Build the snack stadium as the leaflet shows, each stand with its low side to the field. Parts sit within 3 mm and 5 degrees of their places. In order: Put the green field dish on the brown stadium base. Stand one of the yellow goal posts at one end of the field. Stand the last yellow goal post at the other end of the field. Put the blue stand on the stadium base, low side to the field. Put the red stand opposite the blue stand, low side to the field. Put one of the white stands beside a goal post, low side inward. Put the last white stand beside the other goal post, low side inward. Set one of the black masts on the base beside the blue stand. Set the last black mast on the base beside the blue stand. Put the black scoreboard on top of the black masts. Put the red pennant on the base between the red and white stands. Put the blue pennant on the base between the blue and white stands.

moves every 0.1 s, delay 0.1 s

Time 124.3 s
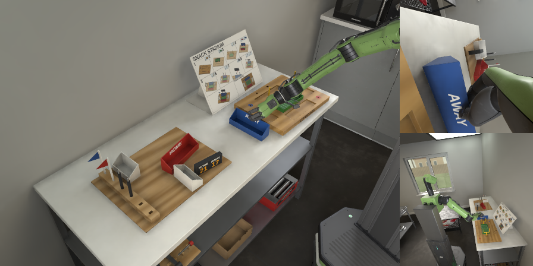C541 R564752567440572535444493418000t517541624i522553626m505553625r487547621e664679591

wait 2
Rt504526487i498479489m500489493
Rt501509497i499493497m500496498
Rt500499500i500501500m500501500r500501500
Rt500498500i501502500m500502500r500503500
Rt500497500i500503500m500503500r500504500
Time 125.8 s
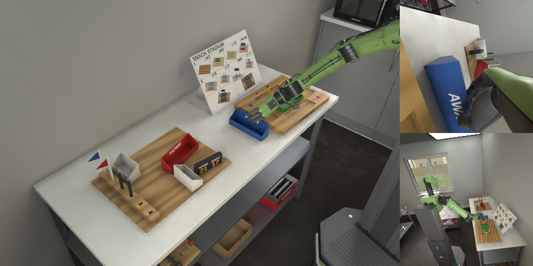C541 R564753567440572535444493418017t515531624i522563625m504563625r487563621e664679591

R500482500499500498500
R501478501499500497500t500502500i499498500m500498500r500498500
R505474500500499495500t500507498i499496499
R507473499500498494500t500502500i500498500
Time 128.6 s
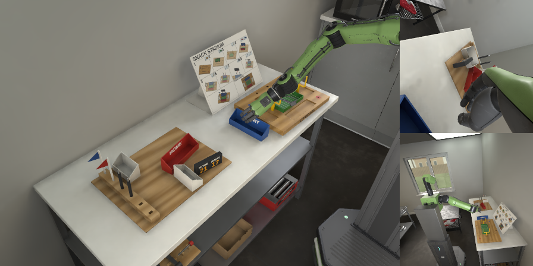C541 R555739549451581532437491423012t515534624i521560625m504561625r487562621e644661589

R491500511493517500500
R492500511492517500500
R492499510492517500500
R493500511492517500500
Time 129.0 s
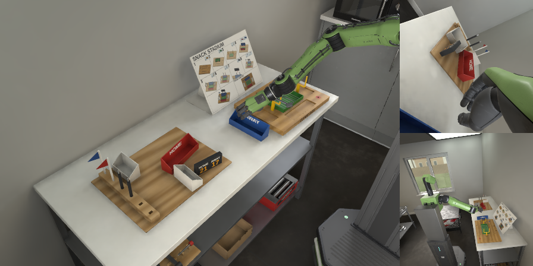C541 R552739554460585533420484443012t515534624i521560625m504561625r487562621e644664588

R493500510492517501500
R494500509493517501500
R494500509492518501500
R495500510492517501500
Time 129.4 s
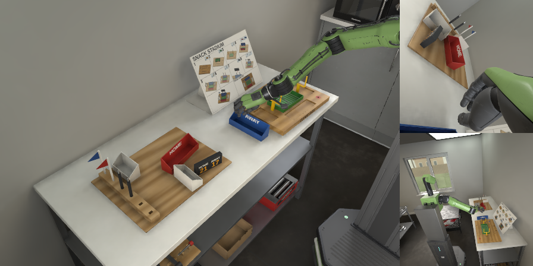C541 R550739558467589533408478467012t515534624i521560625m504561625r487562621e644667586

R495500509492517502500
R496500509492517502500
R496500509492517502500
R497500508492517502500
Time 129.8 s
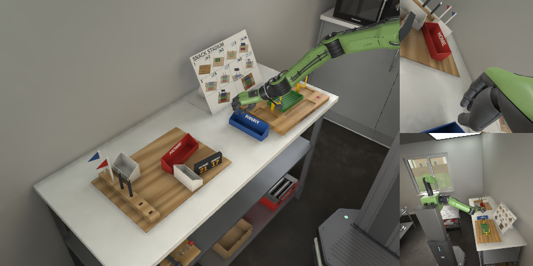C541 R548740562473592529404474494012t515534624i521560625m504561625r487562621e644670583

R497500508492517502500
R497500508492517503500
R498500507492516503500
R499501507493516503500
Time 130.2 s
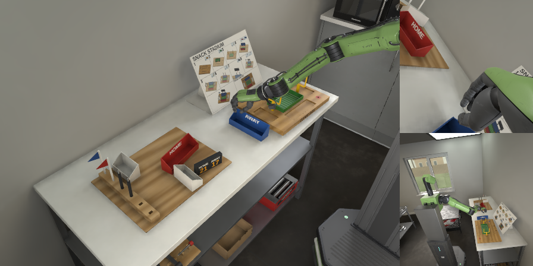C541 R547740566477594523407471521012t515534624i521560625m504561625r487562621e643673581

R499500507493517503500
R500500507493517503500
R500501506493517504500
R501501506493517504500
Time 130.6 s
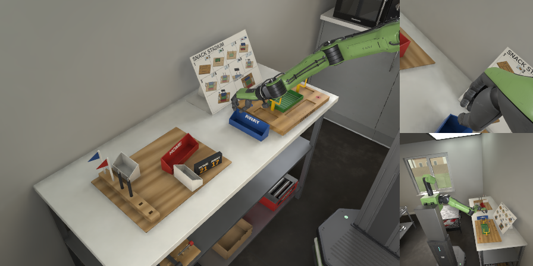C541 R547741568478596519416471547012t515534624i521560625m504561625r487562621e642676578

R501500505493517504500
R502501505493517504500
R502502505493517504500
R503501504494517504500
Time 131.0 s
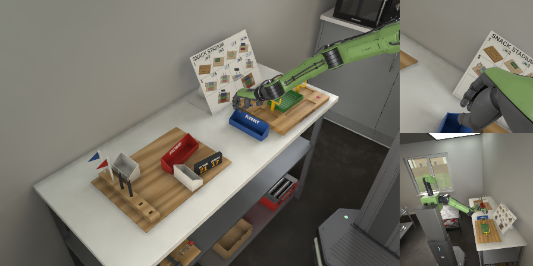C541 R547742570476596514433474569012t515534624i521560625m504561625r487562621e641678575

R503500504494517504500
R504501503494517505500
R504502503494517505500
R504501502494517504500
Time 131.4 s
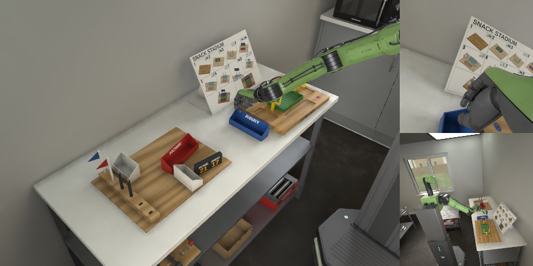C541 R548742572473596511454477586012t515534624i521560625m504561625r487562621e640680571

R505501502495518504500
R506501501495518505500
R506501501495518505500
R506500500496517505500
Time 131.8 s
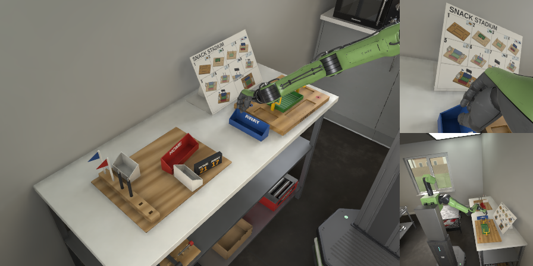C541 R550743573469595511480482596012t515534624i521560625m504561625r487562621e638682568

R507500499496517504500
R507501499497517504500
R507501499497516504500
R508500498497516504500
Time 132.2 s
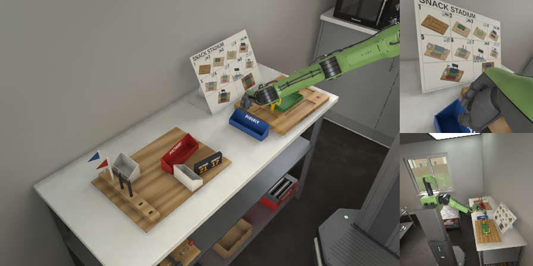C541 R553743573466593514505487599012t515534624i521560625m504561625r487562621e637684563

R508500497498516504500
R508499497498516504500
R509499496498516504500
R509499495499516504500
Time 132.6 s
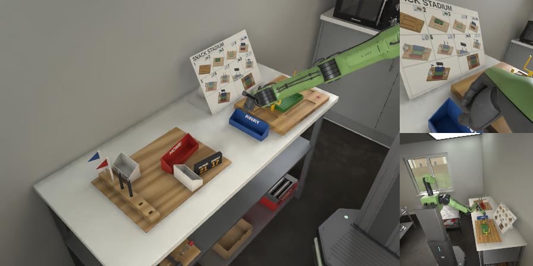C541 R556743572464592519529492595012t515534624i521560625m504561625r487562621e635685559

R510499495499517504500
R509499495499516504500
R506499496500510502500
R503499498500504501500
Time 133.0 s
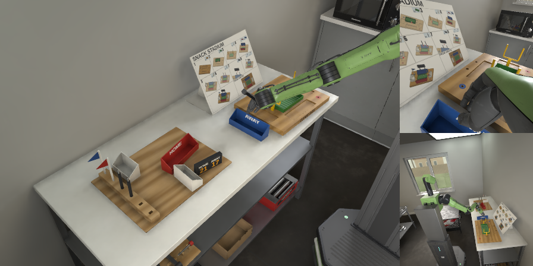C541 R560743570464590526551496586012t515534624i521560625m504561625r487562621e633686555

R501500500
hold
hold
hold
R504498497500507501500
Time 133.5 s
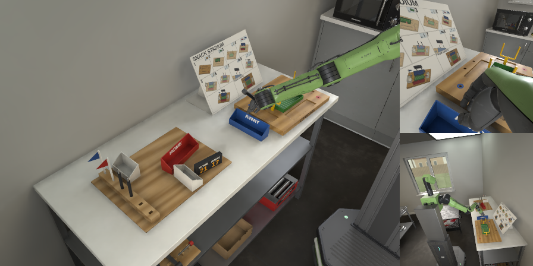C541 R560743570464590526552496585012t515534624i521560625m504561625r487562621e633687555

R509497494500514503500
R509497492501515503500
R508498493501512502500
R505499496500507501500
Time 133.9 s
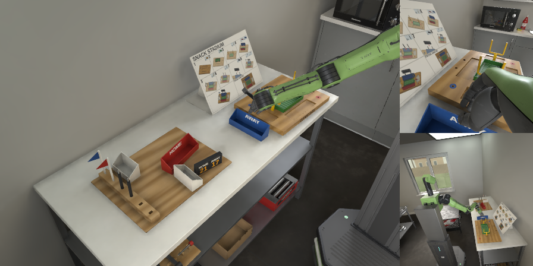C541 R563742568466588532564497577012t515534624i521560625m504561625r487562621e632687552

hold
hold
R500499500500500500500
R500500499
R500506500499500500500
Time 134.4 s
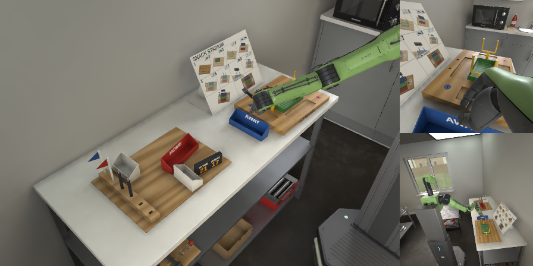C541 R564742567467588535569497572012t515534624i521560625m504561625r487562621e631687550

R500514500498499500500
R500517500498499499500
R500516500498500499500
R500515500498500499500
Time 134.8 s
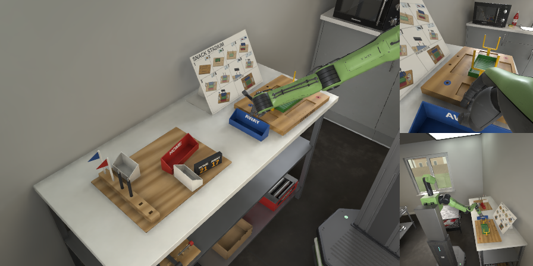C541 R564746567467589532569499573012t515534624i521560625m504561625r487562621e631688549

R500514500498500499500
R500509500498500499500
hold
hold
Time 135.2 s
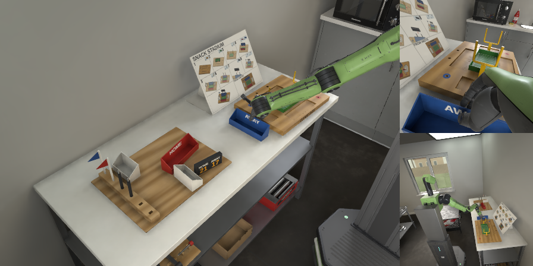C541 R564752567469590530569500573012t515534624i521560625m504561625r487562621e630688546

hold
Rt500504500i500495500m500495500r500496500
hold
Rt500504500i500495500m500495500r500496500
Rt500504500i500495500m500495500r500496500
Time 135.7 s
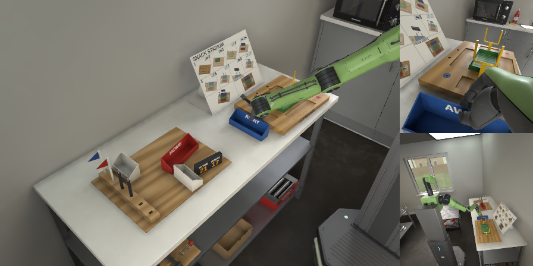C541 R564752567469590530569500573004t515537624i521556625m504557625r487558621e630688546

Ri500495500m500495500r500496500
Rt500501500i500498500m500498500r500495500
Rt502515494i499492496m500496497r500493500
Rt504530485i499484492m500493495
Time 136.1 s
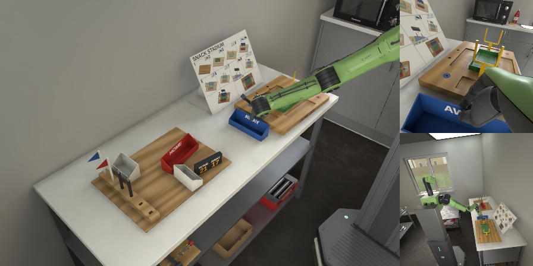C541 R564752567469590530569500573000t515538625i521553626m504553626r487553621e630688546

Rt506540476i498478488m501489493r502494497
Rt505538477r502493497
R500496499500500500500t504538477i494477488
R500490499501500500500i496476487m499490495r501494497
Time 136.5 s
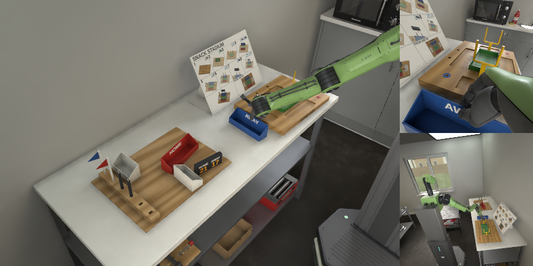C541 R564752567469590530569500573000t516541623i522553625m506552624r488550622e630688546

R498484499501498500500
R493480497501496500500
R487481494499492500500
R480487490496486500500
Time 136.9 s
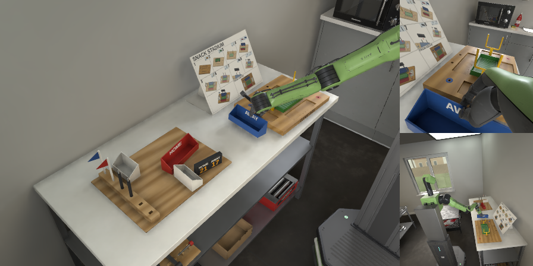C541 R562745566468590530566498575000t516541623i521553626m503551624r488549621e630687548

R475492488495483501500i497474486r501497499
R473492487495482501500
R473491486496481502500
R473490485496481502500
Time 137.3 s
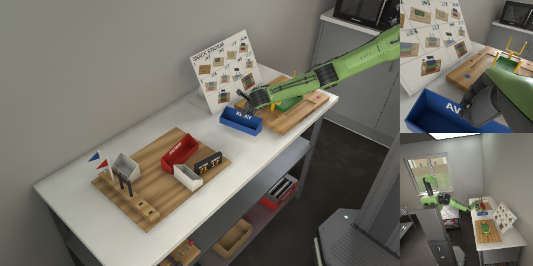C541 R552742561462591515545504589000t516541623i522553626m503551624r488549621e629686549

R475489485497481502500
R475487485498481502500
R475487484499481502500
R476485484499481503500
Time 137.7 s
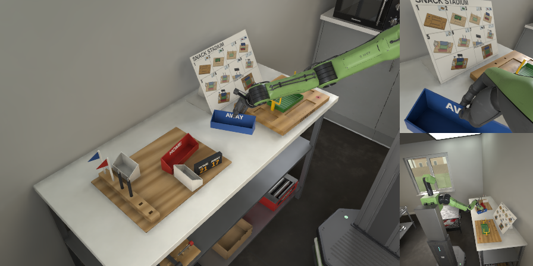C541 R541737554458591501518508598000t516541623i522553626m503551624r488549621e627684549

R477484484500481503500
R478484484501481503500
R478483484502481504500t503537478m502491496r500496498
R479481483502481504500
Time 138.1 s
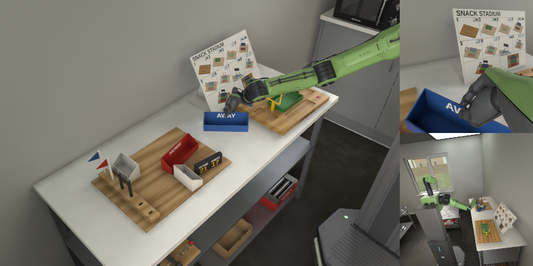C541 R531730547456589489490507599000t516541623i522553626m503551624r488549621e626682549

R480480483503482504500
R481480483504482505500
R483481485504483505500
R486482487504486504500
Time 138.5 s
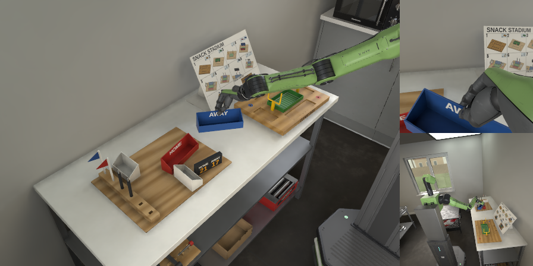C541 R522722540454587482464500593000t516541623i522553626m505551625r487549621e624681549

R491487490503490503500
R496493495
hold
Rm500492496r501495498
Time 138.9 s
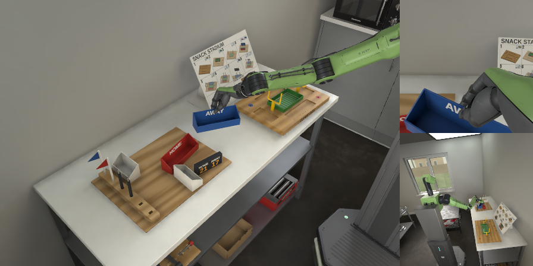C541 R519718537454586480453495588000t516541623i522553626m505551625r487549621e624680549

hold
R500500499
R501501501500499501500
R502505511503497502500
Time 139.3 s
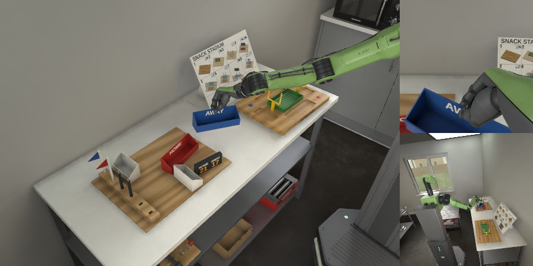C541 R519718537454586480453496588000t516541623i522553626m505551625r488549621e624680549

R504511524505495504500
R508515534507491506500
R511515538508488507500
R513514536508486506500
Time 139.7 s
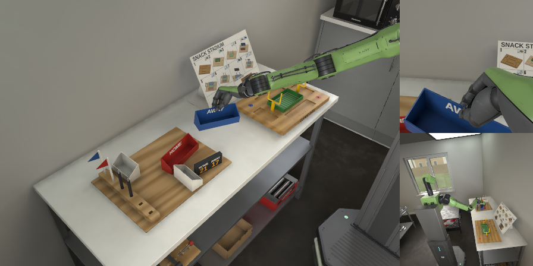C541 R521723548449584482445485582000t516541623i522553626m505551625r488549621e628680558

R514512530508485504500
R516511523507484502500
R518510518506484501500
R520510514505483499500
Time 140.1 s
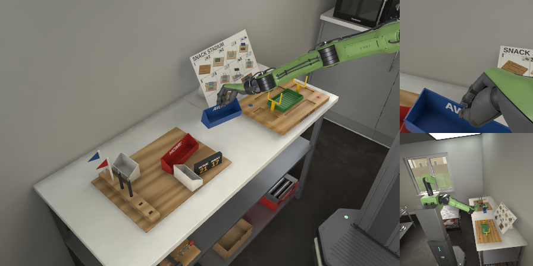C541 R527728560449584480430473566000t516541623i522553626m505551625r488549621e636675573

R522510510504483498500
R524510507503483497500t502537478m499493496r501494497
R524510505502484496500
R523509503502486495500
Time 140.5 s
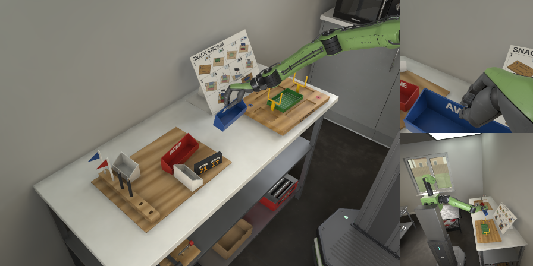C541 R536733564458587473415473545000t516541623i522553626m504551625r487549621e640666584

R521507501501488495500
R513503500
R505501500500498499500
hold
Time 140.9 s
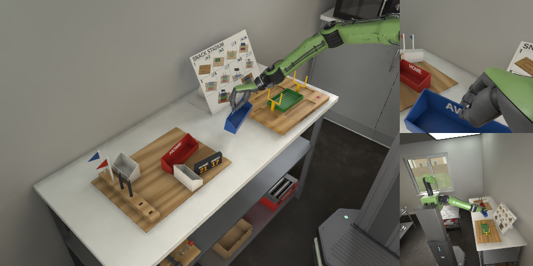C541 R543735564467589469408477532000t516541623i521553626m504551624r487549621e641660588

hold
R501498500500500500500 B499500499
B495500490
B488500474
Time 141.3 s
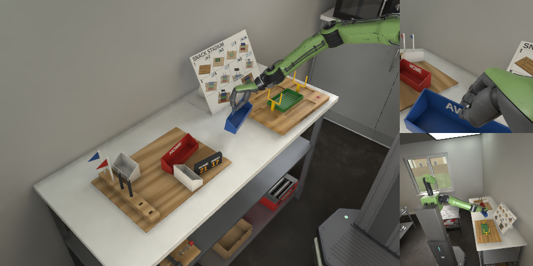C541 R543736565467589469408477532000t516541623i521553626m504551624r487549621e642660588

R502499503 B480501456
B473501442
R503498505 B469502435
Rt502537479i497473485 B468502434
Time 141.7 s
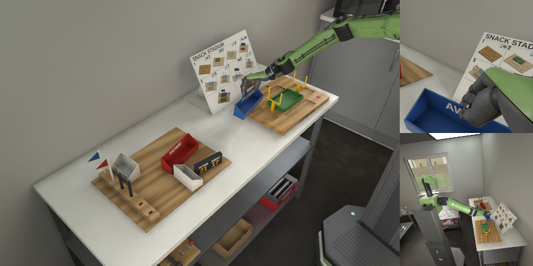C541 R561736594463589474413477544000t516541623i521553626m504551624r487549621e658660602

B470502439
B475501449
R499499497 B482501464
B491500482
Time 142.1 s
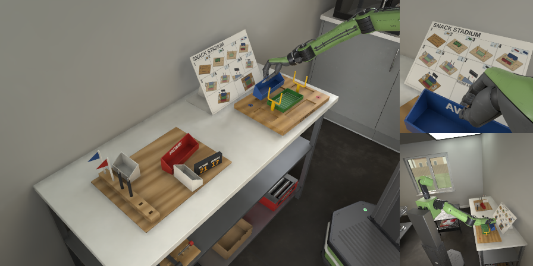C541 R589735629459589480422477558000t515541624i521553625m504551624r487548621e687660620

R498500497
R497500496
hold
hold
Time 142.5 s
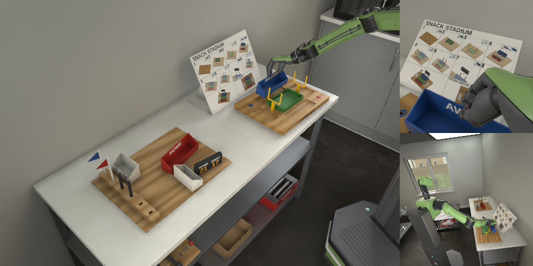C541 R592736631459589481423477560000t515541624i521553625m504551624r487548621e693660622

hold
hold
hold
hold
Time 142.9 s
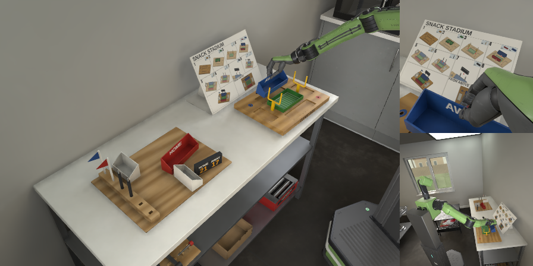C541 R592735631459589481423477560000t515541624i521553625m504551624r487548621e693660622

R499506498501499501500
R499512498501498502500t501537478m501493497r502493497
R500511498
hold
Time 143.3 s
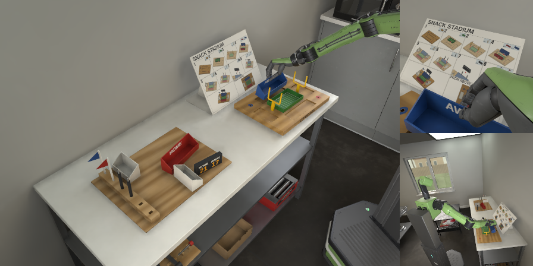C541 R592739630458589481423475558000t515541624i521553625m504551625r488548621e694664620

hold
hold
hold
hold
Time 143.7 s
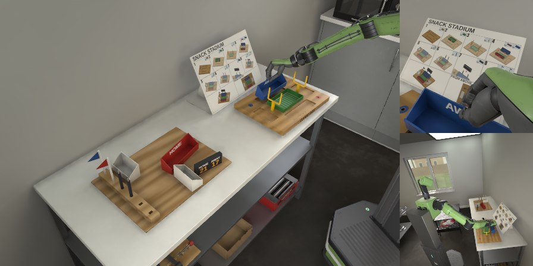C541 R591739630457588481423475558000t515541624i521553625m504551625r488548622e694666619

R500501500
R501503500501500500500
R501504499
R500504499501500500500
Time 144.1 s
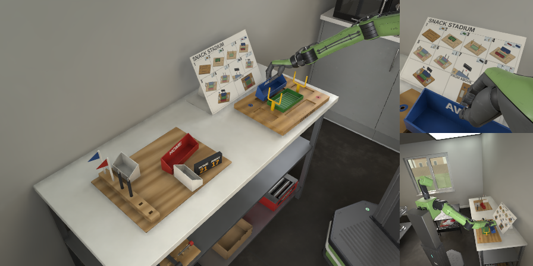C541 R592740630458589482423475558000t515541624i521553625m504551625r488548622e694667619

R500505499
R501505499501500500500
R499503498
R497501496
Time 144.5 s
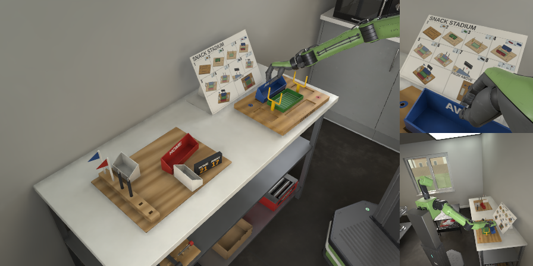C541 R592743630458589483423474558000t515541624i521553625m504551625r488548622e694669617

R499500495
R503500495
R505500496499500499500m501494497r501493496
R505501496
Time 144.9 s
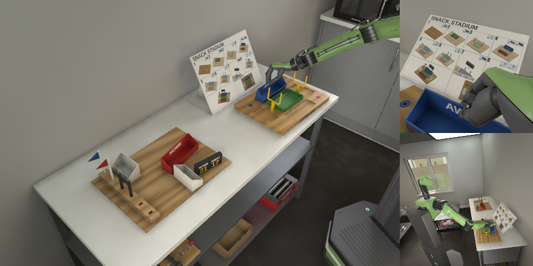C541 R592743628458589483422474558000t515541624i521553626m504551625r488548621e694670617

R502502498
R500503500
R499504501499501501500
R498504502
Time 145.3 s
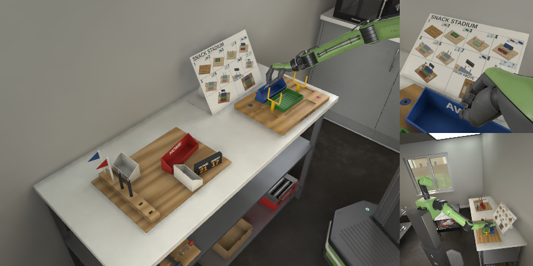C541 R592744629458589483423475558000t515541624i521553625m505551625r488549621e695671617

R497504502500500501500m500495498
R497504503500500501500
R498504503500500501500
R498504503500500501500
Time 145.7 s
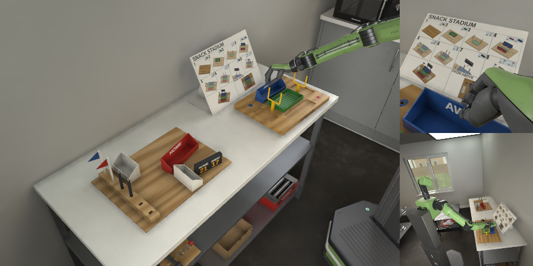C541 R591746630456588482424474559000t515541623i521554626m504551625r488548621e694673615

R498502502
R499501501
Rt501536479i497472484m501494497
hold
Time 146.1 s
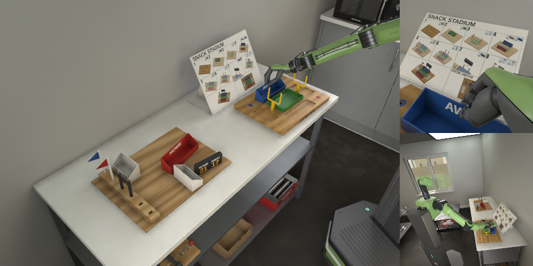C541 R590747631455588482424473559000t515541623i521554626m505551625r488548621e693675614

Rt500528486i498478489m500496498r501495497
Rt499510496i499492497m500499499r500498499
Rt500499500i500501500m499501500r500501500
Rt500498500i500502500m500502500r500502500
Rt500497500i500503500m500503500r500503500
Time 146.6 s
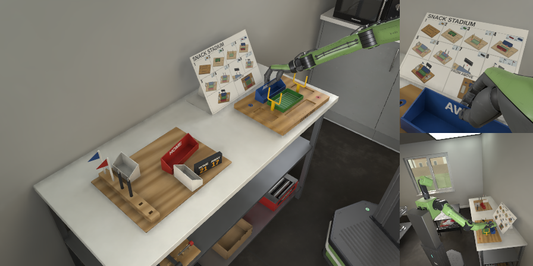C541 R590747631455588482424473559000t516539624i521556626m504553625r488549621e693675613

Rt499497500i500503500m500504500r500504500
Rt499494500i500505499m500507500r500509500
Rt499496500i500503499r500509500
Rt500498501r500507500
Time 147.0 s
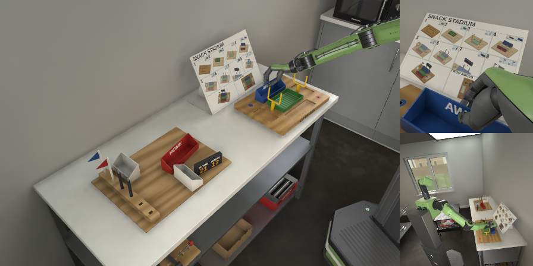C541 R590747631455588482424473559010t515535624i521560625m504559625r488556621e693675613

R500500500
R500499500
R500494500
R500487501
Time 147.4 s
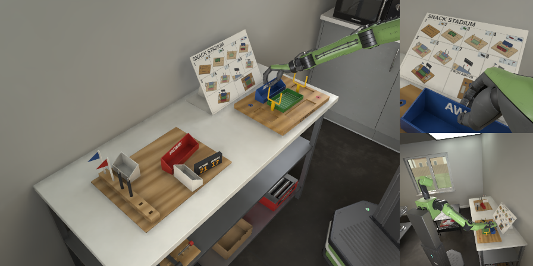C541 R590746631455588482424473559012t515534625i521561625m504561625r488561621e693675613

R500481501501500499500t500499500
R501478500500501498500
R503478497496503498500
R505481494491505499500t500498500i500502500m500502500r500503500
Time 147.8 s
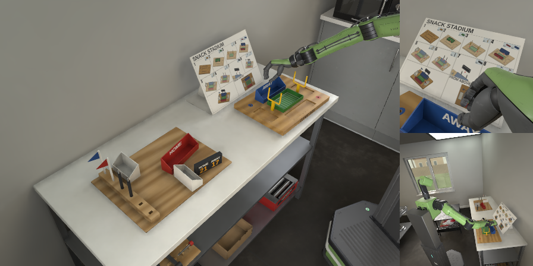C541 R590738631457588482424474560013t515533625i521561625m504561625r488561621e693667618

R508487491487506499500t500498500
R509493490485507499500
R509497490486507499500
R507498492488506499500
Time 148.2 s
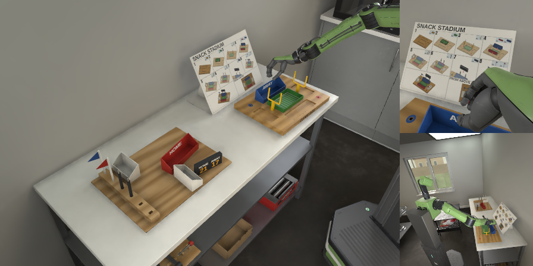C541 R594734627456585470430488570016t515531625i521563625m504563625r488564621e693656624

R504499495493503499500
R502499498
hold
hold
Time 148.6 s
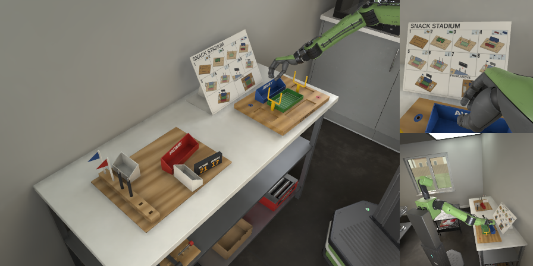C541 R595733625456582465432495574017t515531625i521563625m504563625r488564621e692652625

hold
B505500502
B514500506
B524500512
